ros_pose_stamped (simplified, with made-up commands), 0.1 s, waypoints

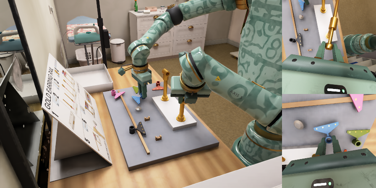R 451 -327 892, -7 -1 -100, 13 -99 0, 20. L 403 -41 1015, -23 -52 -82, -91 41 0, 24. Base. Camera 732 465 1387, -28 -81 -51, -94 34 -2
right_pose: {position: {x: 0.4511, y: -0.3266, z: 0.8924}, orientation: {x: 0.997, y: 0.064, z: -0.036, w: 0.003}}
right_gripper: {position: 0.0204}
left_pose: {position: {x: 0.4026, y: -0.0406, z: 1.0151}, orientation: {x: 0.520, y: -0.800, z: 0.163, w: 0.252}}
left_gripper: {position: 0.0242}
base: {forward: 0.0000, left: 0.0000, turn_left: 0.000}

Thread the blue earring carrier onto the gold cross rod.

right_pose: {position: {x: 0.4503, y: -0.3303, z: 0.9082}, orientation: {x: 0.997, y: 0.065, z: -0.033, w: 0.003}}
right_gripper: {position: 0.0151}
left_pose: {position: {x: 0.4023, y: -0.0405, z: 1.0154}, orientation: {x: 0.524, y: -0.798, z: 0.163, w: 0.251}}
left_gripper: {position: 0.0146}
base: {forward: 0.0001, left: 0.0002, turn_left: 0.000}
